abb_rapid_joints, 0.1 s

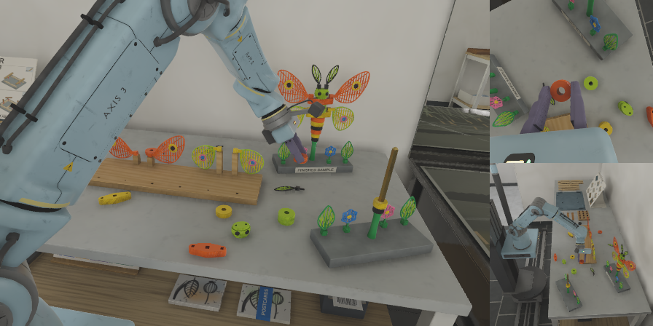R joints 39 38 20 93 -77 67 -89, 541 -346 156, -7 -57 -82, -99 12 0, 31. Torso joints 491. Base. Camera -126 -317 464, 88 13 -45, 16 -99 4
MoveAbsJ [39.0,37.8,20.4,92.5,-76.6,66.6,-88.6], vmax, fine, tool0;
g_MoveTo 31.1;
Set_torso [491.0];
Set_base [0.0,0.0,0.0];

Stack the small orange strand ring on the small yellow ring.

MoveAbsJ [43.7,34.0,21.1,91.2,-73.7,65.6,-97.9], vmax, fine, tool0;
g_MoveTo 29.2;
Set_base [0.0,-0.1,0.0];
